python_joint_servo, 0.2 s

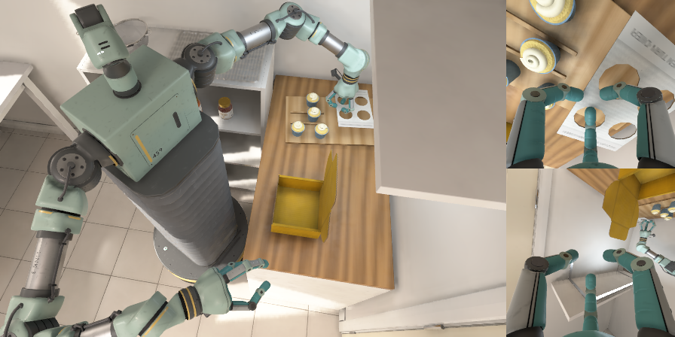R joints 64 61 -58 117 112 -39 -80, 522 -127 383, 43 84 -32, -80 52 30, 44, tips 0 -30 147, 26 15 147, -26 15 147. L joints 72 82 -97 68 123 -78 -81, 357 658 91, 1 -6 -100, -7 100 -6, 28, tips 0 23 133, 17 -10 133, -19 -11 133. Torso joints 495. Base. Camera 602 -230 1099, -31 38 -87, 79 61 -2
right.servo_j([1.118, 1.062, -1.005, 2.051, 1.947, -0.688, -1.398])
right.gripper.move(0.044)
right.move_thumb(0.000, -0.030, 0.147)
right.move_index(0.026, 0.015, 0.147)
right.move_middle(-0.026, 0.015, 0.147)
left.servo_j([1.249, 1.431, -1.701, 1.186, 2.153, -1.354, -1.412])
left.gripper.move(0.028)
left.move_thumb(0.000, 0.023, 0.133)
left.move_index(0.017, -0.010, 0.133)
left.move_middle(-0.019, -0.011, 0.133)
torso.move(0.495)
base.move(0.000, 0.000, 0.000)

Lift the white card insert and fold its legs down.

right.move_index(0.025, 0.015, 0.147)
right.move_middle(-0.025, 0.015, 0.147)
left.servo_j([1.328, 1.520, -1.632, 1.310, 2.323, -1.559, -1.327])
left.gripper.move(0.013)
left.move_thumb(0.000, 0.017, 0.130)
left.move_index(0.011, -0.007, 0.129)
left.move_middle(-0.012, -0.006, 0.128)
